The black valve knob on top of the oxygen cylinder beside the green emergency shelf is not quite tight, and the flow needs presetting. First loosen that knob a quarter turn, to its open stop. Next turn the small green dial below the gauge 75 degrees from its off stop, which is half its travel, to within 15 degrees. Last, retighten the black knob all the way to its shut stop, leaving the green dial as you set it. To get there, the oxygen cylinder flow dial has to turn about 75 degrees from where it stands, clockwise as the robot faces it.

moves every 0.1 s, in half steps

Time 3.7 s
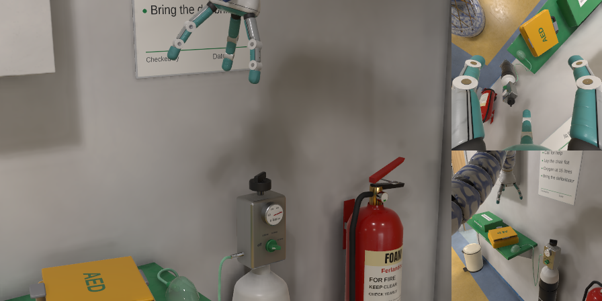C513 R497522521471596498428480566142t500418647i571541647m429541647e578472505

R502498498t500501500i499500500m501500500
R504504509502500500500t500512500i490494500m510494500
R513516526504498501500
R525534552508496500500t500511499i491495499m509495499
R536550576512494500500t500507499i491495499m509495499
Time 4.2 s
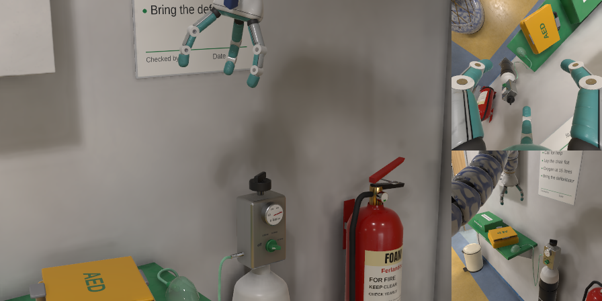C513 R499525526471596500427478565122t500431647i560534647m440534647e580474507

R544562595516494499500t500506500i490495500m510495500
R547568601518494498500t500505500i490494500m510494500
R546570605518494498500t500505500i489494500m511494500
R545570603518492498500t500507500i490494500m510494500
R545572603518492498500t500508500i490494500m510494500
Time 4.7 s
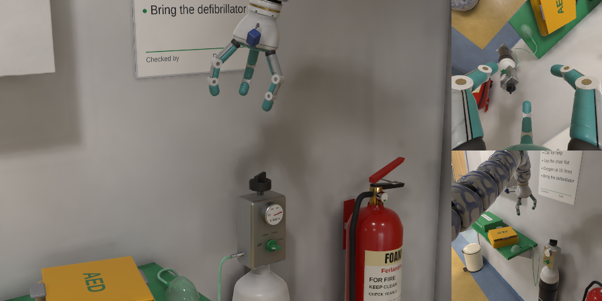C513 R508539548472596509424473559092t500441647i544526647m456526647e587479513

R544574603520492498500t500509500i490494500m510494500
R541576602520492498500t500509500i490494500m510494500e524548530
R539578602522494498500t500509500i490494500m510494500
R537584601520494498500t500510500i490494500m510494500
R533584600522492498500t500512500i489494500m511494500
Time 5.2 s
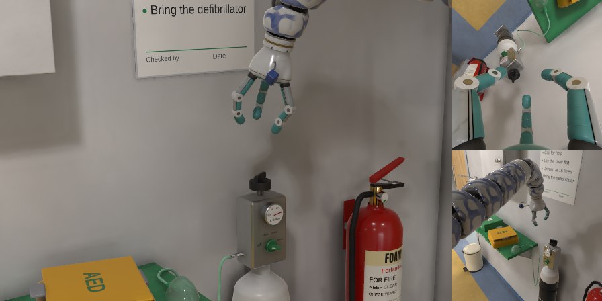C513 R516555569473594519420467551060t500455647i530517647m470517647e591486519

R530588596522492498500t500512500i495497500m505497500
R525592595522492498500t500512500i495497500m505497500
R520594586520492498500t500512500i497498500
R509592574520494496500t500503499i493496498m507496498
R501584557516496497500t500510496i483490493m517490493e475550517
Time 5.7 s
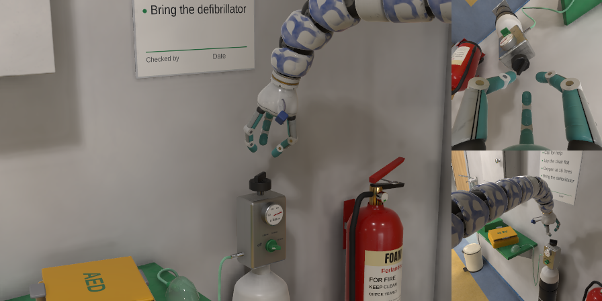C513 R521573588474592530417463542037t500470646i521512646m479512646e590494525

R494570540512496498500t500504499i495498498m505497498
R495550524t500510497i491495496m509495496
R496528511t500497502i506504503m494504503
R498512502t500497502i509505503m491505503
Ri510505504e507528496
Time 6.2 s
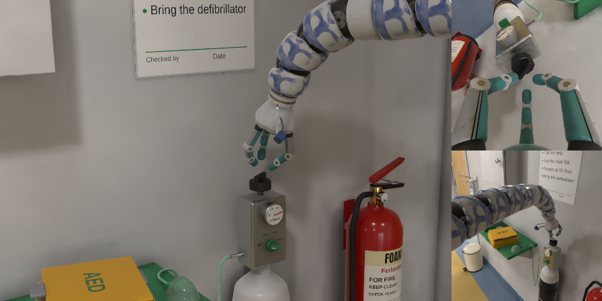C513 R520581592475591533416462539031t500474646i519511645m481511645e587500527

Rm494503502
Ri502501501
hold
R495504497500500498500e496534501
R490514500495500495500
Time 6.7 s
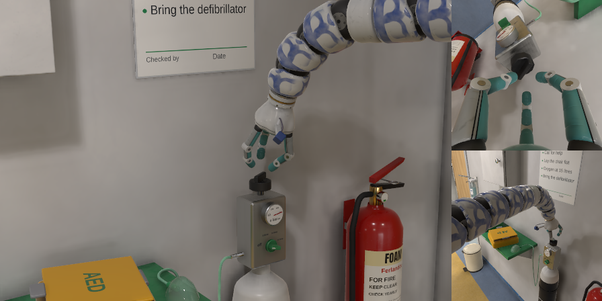C513 R519582592475591533416463539037t500473646i523513647m477513647e587502527

R486526501492498491500
R485528505492498491500
R488534502492498491500t500505500i496498500m504498500
R496528499
R499518496i496498500m504498500
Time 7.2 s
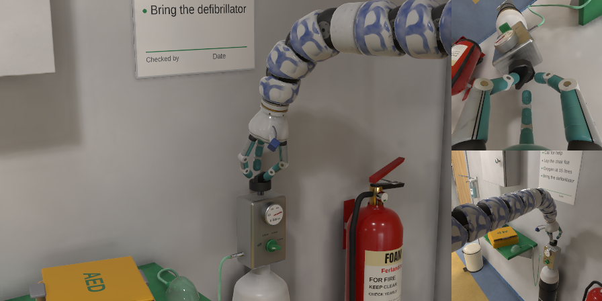C513 R517588593479594527414469540029t500478646i520511647m480512647e579509528

R503508495t500505500i496497500m504498500
R505508497i496497500m504498500
R504508497t500503501i496497500m504498500
R504508497t500502501i495498500m504497500
Rt500497502i495497500m504497500
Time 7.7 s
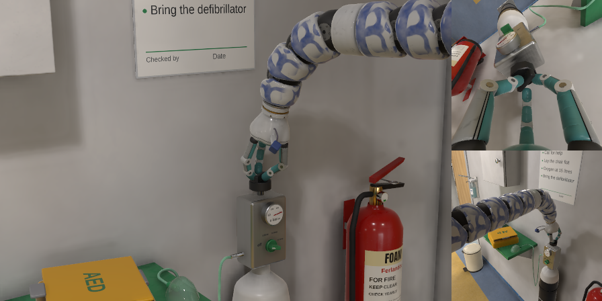C513 R518589593479594527414469540018t500486645i515509647m484510647e579509528

R501506496502496500500i495497500m500499500
R499506496505480495500i494496499
R499508496510458488500i493495498
R501508496516430478500i493495498
R501508496521406473500i494494499
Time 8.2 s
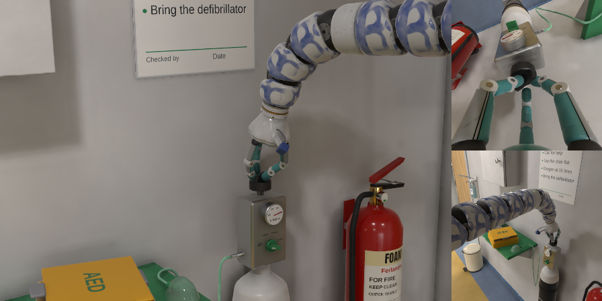C513 R518589592479594528405474516015t500485645i509510648m484509647e579508528

R503508495524392469500i494493499
R504508497526386466500i495491498
R504506499526384466500t500502500i494490495m507496497
R506506499526384466500t500508497i490487491m513493493
R506506501526384466500t500512495i487485488m517491491
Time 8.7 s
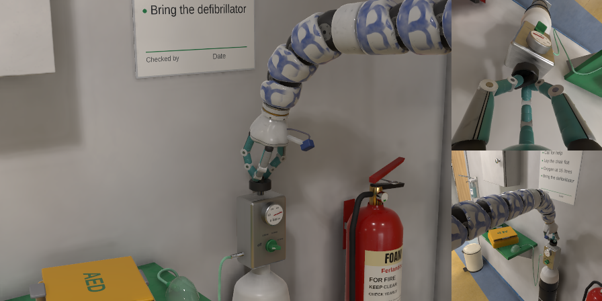C513 R518590591479594527419499441008t500485645i501509645m490505644e580507528

R504504501528384466500
R504502501528384466500t500511495
R502502502526384466500i491486492
R502500502524390469500
R500500502523400471500
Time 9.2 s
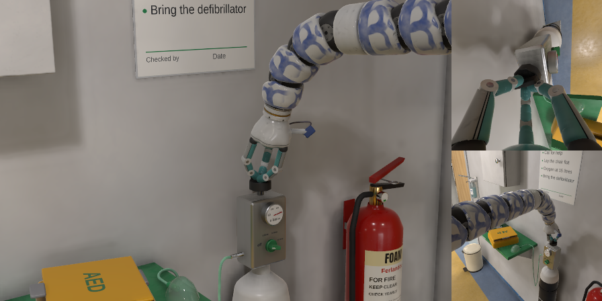C513 R519590591479594527485524404007t500485646i500509644m490503644e580507528

R500500500520416476500
R498500500516434480500t500512494i493486493
R498500500512456487500
Ri497485495
Ri499484496
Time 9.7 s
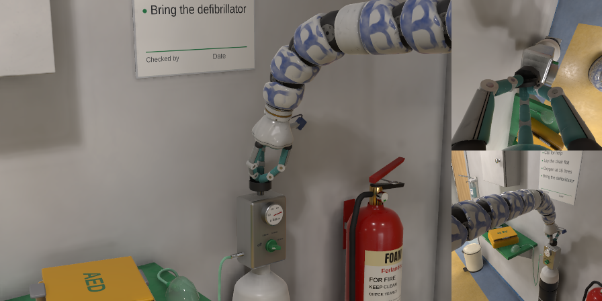C513 R520590592480594528522532408009t500485646i496510643m489501644e581507528

Ri501483497
Ri502482497
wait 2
R492500500i504481497e500526500
Re501544496
Re501554494
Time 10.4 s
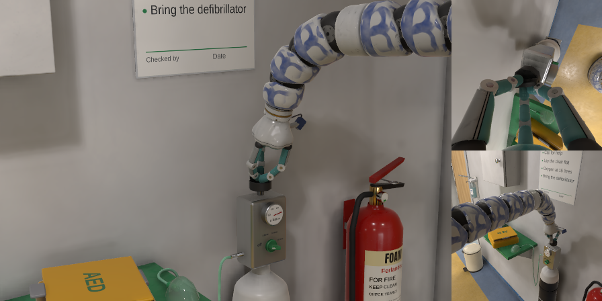C513 R520590592480594528522532408009t500484646i496510643m489501644e581509527

R494500499t499514493i503480497e498554492
Re494550491
Re492546489
Re488542490
Re487536488
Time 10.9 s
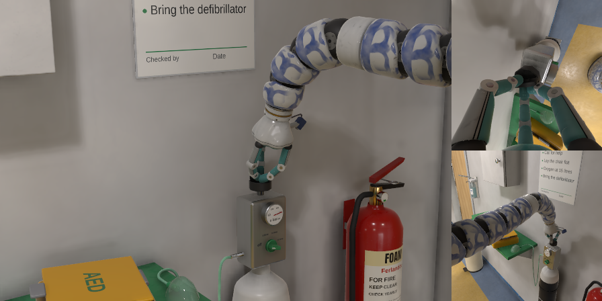C513 R520590591480594528522532408009t500484646i496510643m489501644e581520525

Re486532491
Re486526491
Rt499515492i504481497m514497493
hold
hold
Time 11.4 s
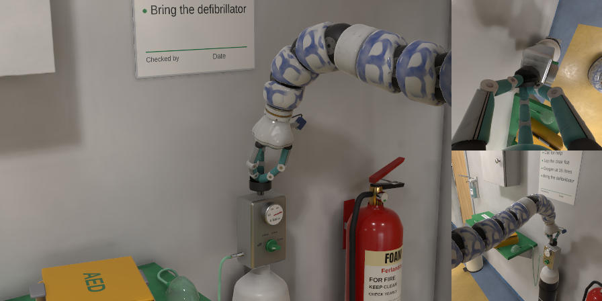C513 R520590591480594528522532408009t500484646i496510643m489501644e579526523

R494500501
hold
Rt499515492
Rt499515492
Rt499514492
Rt499514492
R494500499498506502500t499508496i500492499m508498496
R494500499495522507500t500501500i500499500m501500500
R494500499491540514500t500498500i502501500m498501500
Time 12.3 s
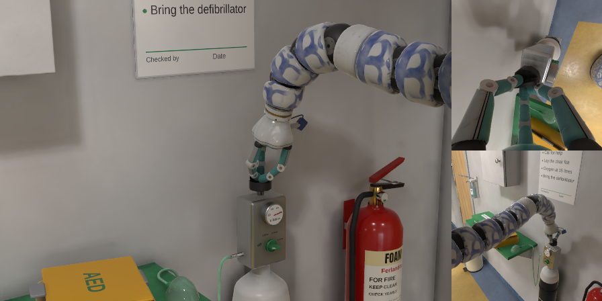C513 R520590592480594528515531406011t500484646i496511643m488502644e579526523

R494500499488560519500t500496500i504502500m497502500
R496492499490560520500t500499500i501500500m499500500
R499474494502540518500t500498500i503501501m498501500
R504462489513516516500t500494500i518504502m492507501
R511460482521500514500t500495500i519502503m491509501
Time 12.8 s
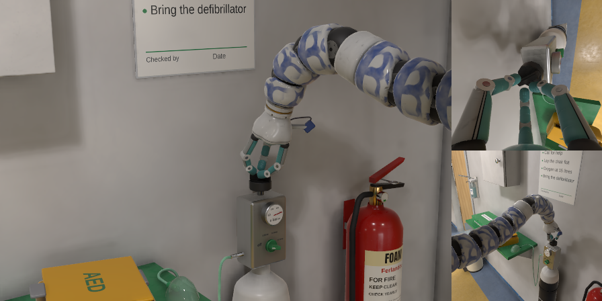C513 R519587591476591533485530406021t500478646i506513644m482506645e578532519

R515472474525494511500i518501503m494508502
R517476474527492513500t500499500m498504501
R520486469529492510500i505499501m501501501
R524490467529492512500
R525498462531492512500i502499500
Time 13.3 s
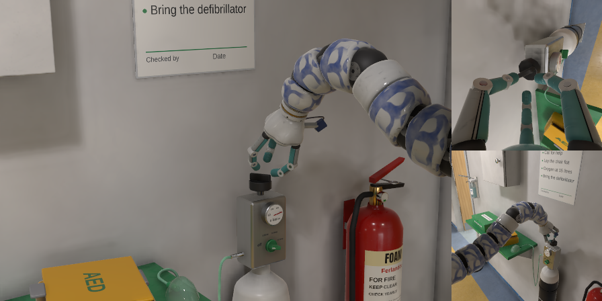C513 R522583586466582547487545412032t500476646i520512646m479512646e580549504

R528510458533490512500e527602411
R530516455535490509500e537608413
R531528453537492509500e553620418
R531536453537492511500e572624424
R529546451539492510500e585626426
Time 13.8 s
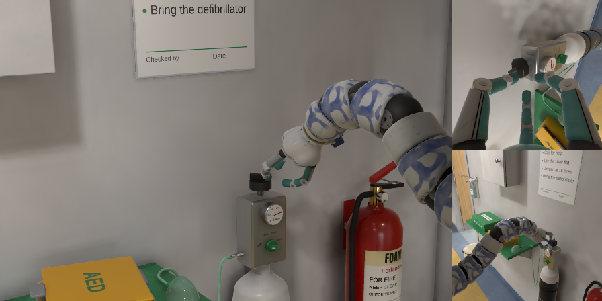C513 R529587578458566562488564424032t500476646i521512646m479512646e587570487

R529556451541492510500e597626423
R527568452543490512500
R525580452545490511500
R524590458548492513500
R518596466548492513500e573612408
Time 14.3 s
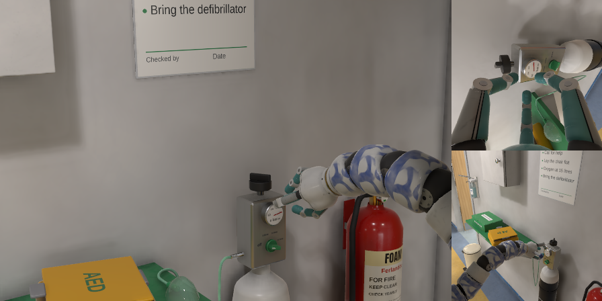C513 R533601570450543575486582444032t500476646i521512646m479512646e605594471

R517602474547494511500e556602413
R509596484547496511500
R506598491545496511500
R499588494543496510500
R494574499537496509500
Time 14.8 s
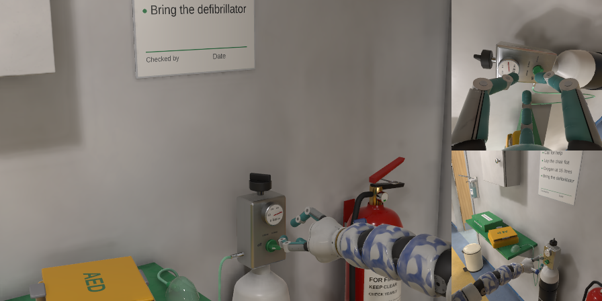C513 R536619569447516583482594470032t500476646i521512646m479512646e612611458

R488558502530496508500
R485546505526496507500
R482542510524496505500
R479538519517498505500
R477534527
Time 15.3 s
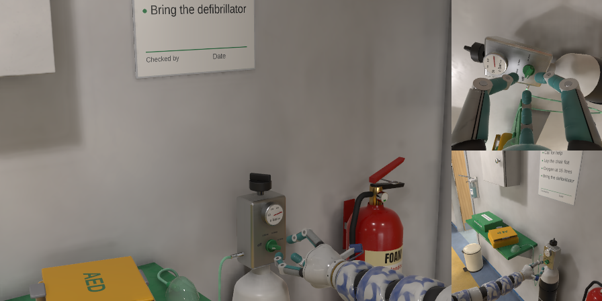C513 R533629572446501584479597485032t500476646i521512646m479512646e606613456

R480526522
R484514513
hold
hold
hold
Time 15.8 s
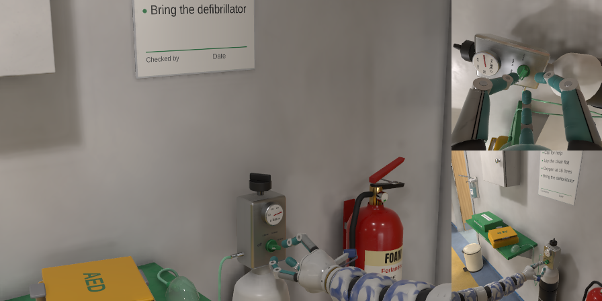C513 R531631574445500584478597486032t500476646i521512646m479512646e604611462

hold
R500498500
hold
hold
Re504508501
hold
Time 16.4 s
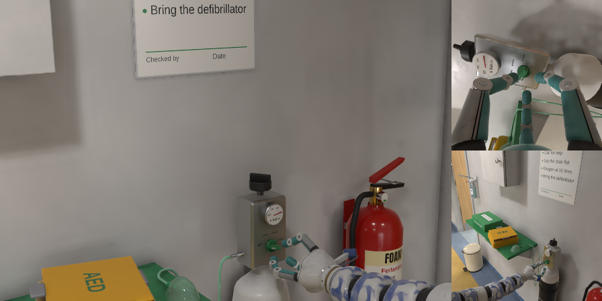C513 R531631574445500583478597486032t500476646i521512646m479512646e605611462

hold
Re507510503
hold
hold
Re509510502
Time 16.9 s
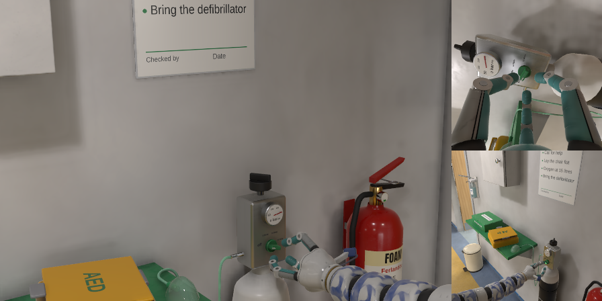C513 R531631574445499583478597486032t500476646i521512646m479512646e606613463

R495500503
R485496517
R483500528
R482502530e484474542
R483496526500498500500t500504500i496498500m504498500
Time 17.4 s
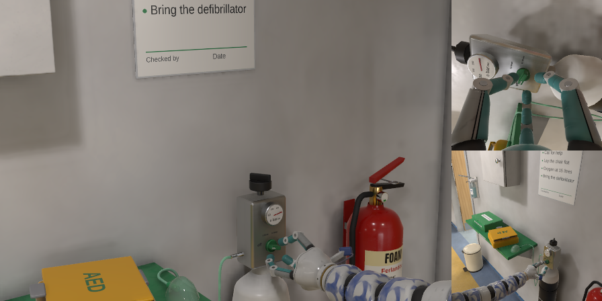C513 R529632578445499584478597486032t500476646i521512646m479512646e605612467

R487492517
Rt500504500i496498500m504498500e495486513
R496494501t500504500i496498500m504497500
Rt500504500i496498500m504497500
Rt500504500i496498500m504497500
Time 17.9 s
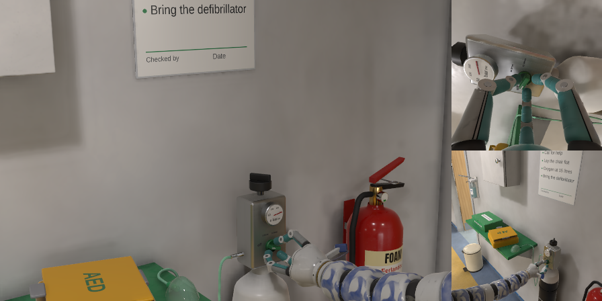C513 R527631580444499583478597486020t500482646i516509646m485509647e604609471

Rt500504500i496498500m504498500
Rt500504500i496498500m505498500
Rt500499500i496497500m505497500
Ri498498500m505497500
Ri501500500m505496500
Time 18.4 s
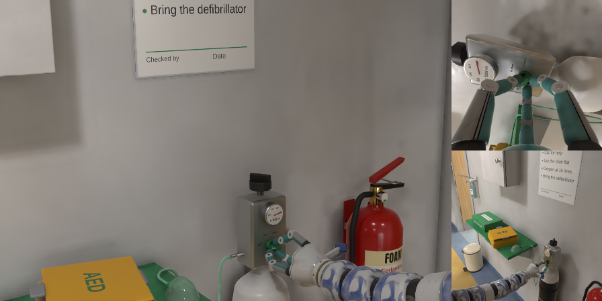C513 R527631580444500583478597486012t500483647i511507647m490507648e604609471

Rm506496499
R497496496t500501500i497498499m503497498
Rt500507497i490494495m510493493
Rt500513494i483490490m516489488
Rt500515492i482489488m518487486
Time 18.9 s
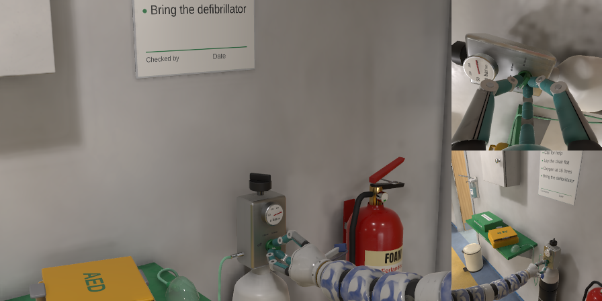C513 R527631580444500583478597486006t500485646i507506645m495506646e603609471

Rt500514493i485489490
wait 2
R501498496494500509500
R499498496483500526500
R499496496467500548500
R499496496455500568500
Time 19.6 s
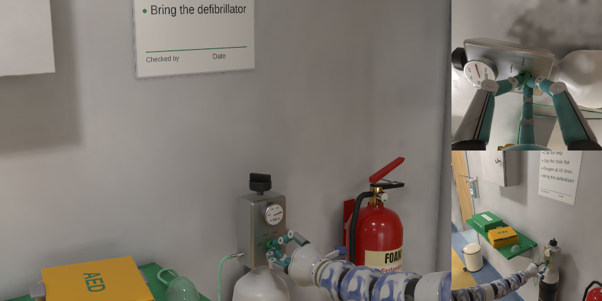C513 R526631580444500583468592478004t500486646i507505645m495506646e603609471

R499496496445500581500i486490490m515487488
R501496496442500587500
R502496498439500590500
R502498498439500592500
R502498498442500587500t500514493m514486488
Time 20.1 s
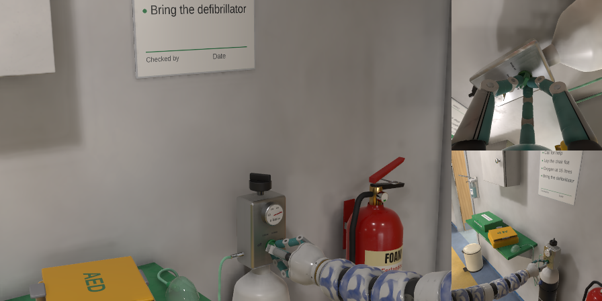C513 R526630579444500583426545450004t500485646i507505645m495505646e603609470

R502498498445500583500
R502500498453500571500e500496498
R502500498461500557500
R502500498472500541500
R500490500479500529500i487490490
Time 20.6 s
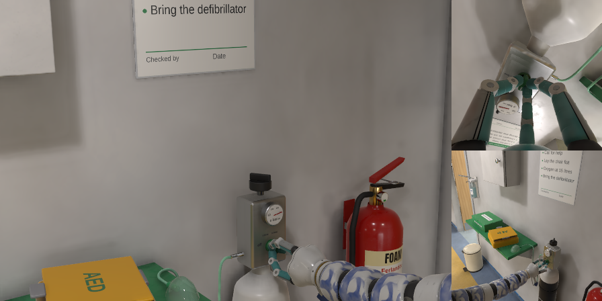C513 R526630579444500583417494445004t500485646i505505644m493505646e602609470

hold
hold
R502496500
hold
R502496500502500500500
R502496500510500488500
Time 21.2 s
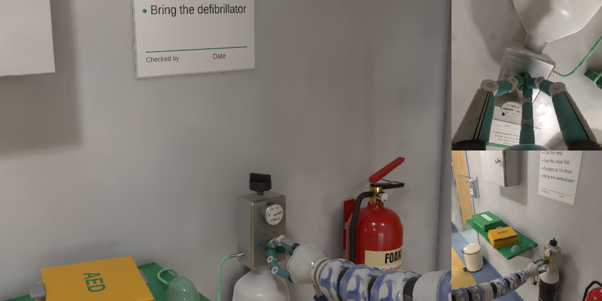C513 R526630579444500583418485445004t500485646i505505645m494505646e602608469

R502498500519500474500
R502498500521500471500
R502496500516500478500
hold
hold
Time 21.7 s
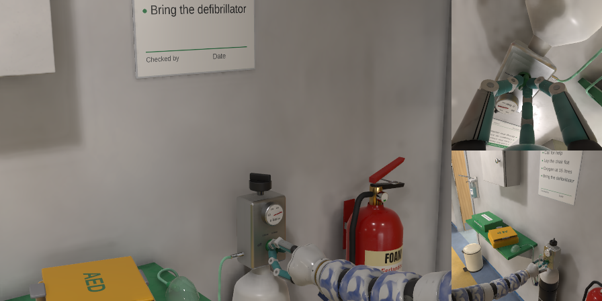C513 R526630579444500583417501444004t500485646i505505645m494505646e602609470

hold
Rt500515492m514487489
Rt500513493i487491491m513489490
R502496498t500506497i494496496m506494496
R503496495t500499500i501500500m499500500
R507496493t500497500i502501500m498501500
R508496488t500495500i503502500m496502500
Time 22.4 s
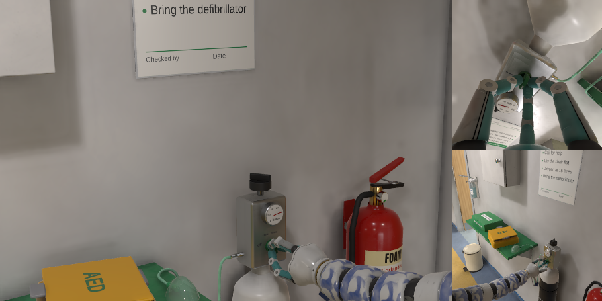C513 R527630579444500583417502444009t500483646i507507645m493507647e602609469

R512494477500500498500t500487500i514507500m484507499
R518492468497500496500t500490500i518507500m481508499
R524490458496502493500t500495501i514506501m485506500
R525488462493504487500i506502501m494502500
R520478467491508486500m500500501
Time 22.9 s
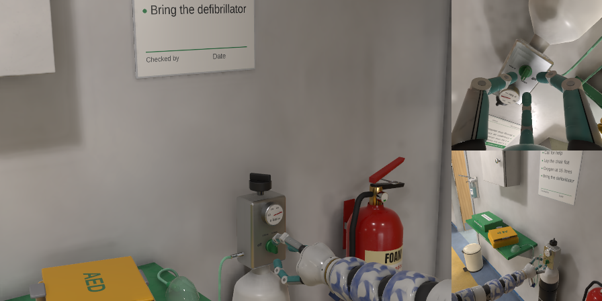C513 R530629573444505583417504444039t500474647i523514646m476514646e604613460

R521476471491510484500
R519470474489512484500
R516458470485516478500e492484463
R514440469480520473500e472466463
R513416473476522470500e445440468
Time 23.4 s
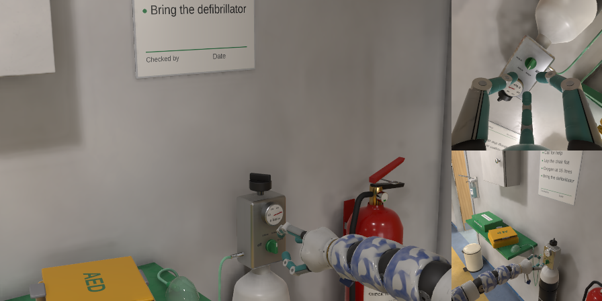C513 R534621568453520586414511450037t500474647i523513646m477514647e605612454

R512404479471520467500e424418479
R506396489467514466500e420404506
R500392498464506464500
R489390506465498466500
R484394513464490464500
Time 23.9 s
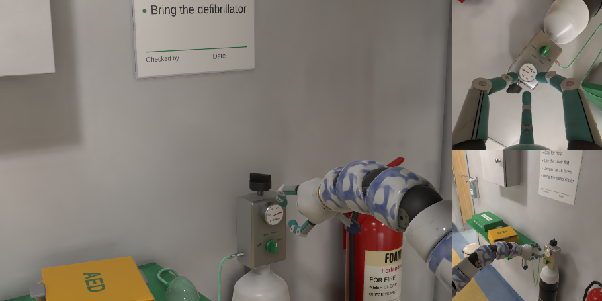C513 R535601567466547581415520452037t500474647i523513646m477514647e592595456

R476394523465484466500
R473402528465478466500e437368613
R471412537465474468500e437358611
R470424541467472470500e442356608
R468434543470470473500
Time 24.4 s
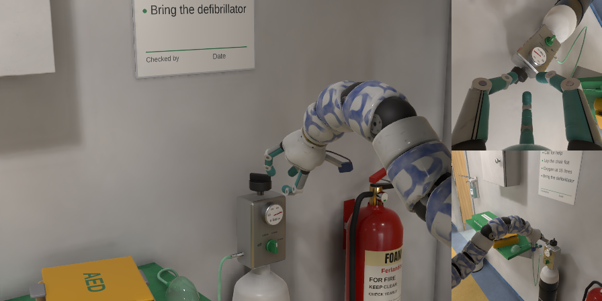C513 R530585574468571563428525435037t500474647i523513646m477514647e580571476

R468442543472472475500
R470460543473472477500
R472468544478476480500
R472480541478476480500
R473488538480478482500
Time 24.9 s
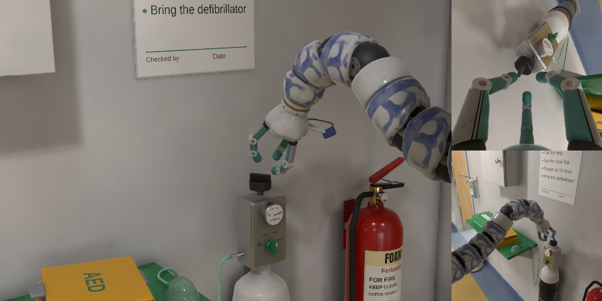C513 R523578583471584545444523420037t500474647i523513646m477514647e577549499

R475490538480482484500
R481500535483484485500
R487502525486490491500
R495500515493494495500
hold
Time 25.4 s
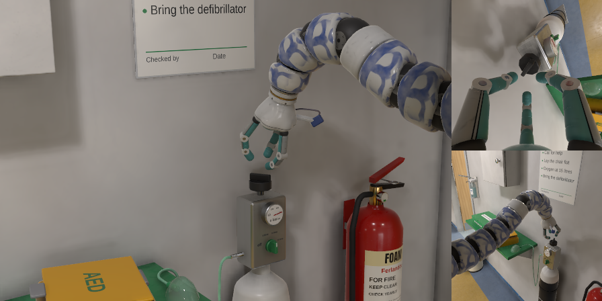C513 R520579588475591534453519414037t500474647i523513646m477514647e578533515

hold
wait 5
R502498498
hold
hold
R495520505493500495500
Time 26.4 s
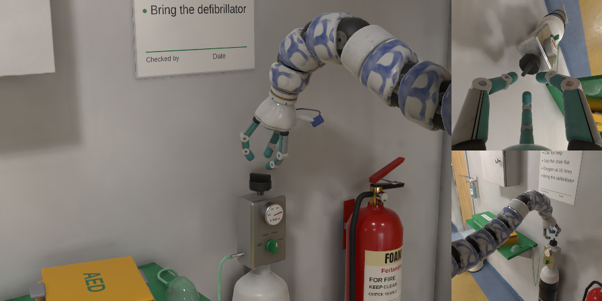C513 R520579588475591534453519414037t500474647i523513646m477514647e579533515

R490540512488500492500
R489546515488500490500e493456546
R492546510488500492500t500506500i497498501m504497500
R495530505
R502520502t500506500i496498500m504497500
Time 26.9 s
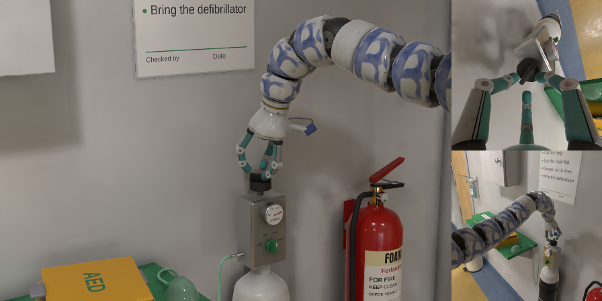C513 R518587591479594528454516413031t500478647i521512647m479512647e578525523

R504514499t500506500i495497500m505497500
R502508500t500506500i495497500m505497500
R502508500t500506500i496497500m505497500
R502508500t500502500i496497500m505497500
Rt500500499i496498500m505497500
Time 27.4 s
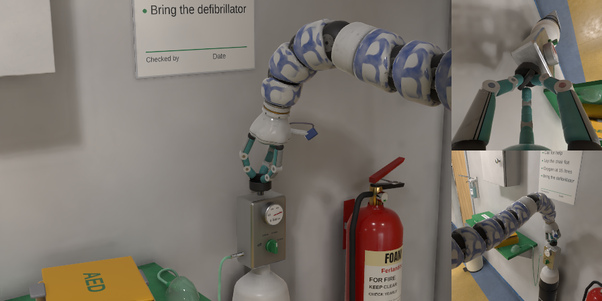C513 R519589591479594527454515412016t500484648i513508646m486508647e578526523

R500506500500504502500i497498501m503499500
R500504500497518505500i497498501m500500499
R498504502492540512500i497498501
R498504502486566519500i497497501
R498502502481588526500t500505498i497497498m507495497
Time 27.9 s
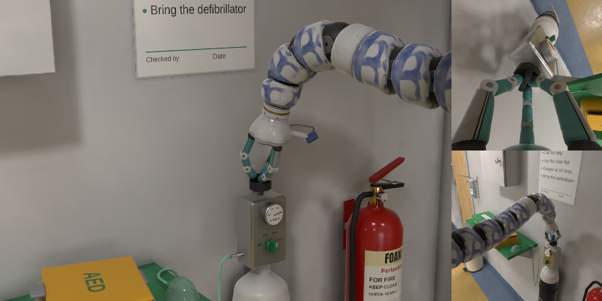C513 R519589591479594527439509421012t500483647i508506646m488509646e577527523

R498502502477602529500t500510495i492495494m512490493
R500502502478610531500t500514493i487493490m515485490
R502502500476612531500m510483491
R504502499476612531500m504483494
R504502499476612531500m503482494
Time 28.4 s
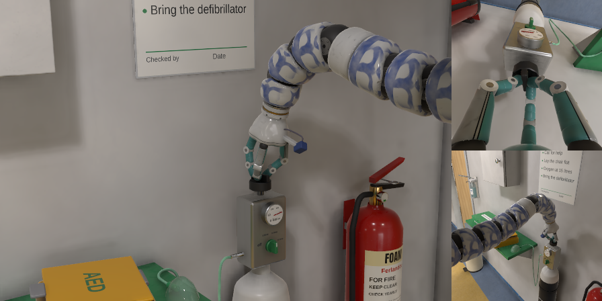C513 R518589592479594527403483482007t500485646i507505645m496511644e575529522

R504502499474614532500m502482494
R504502497474614532500
R504502497474614532500m502480494
R504502497476612531500
R504502497476612533500
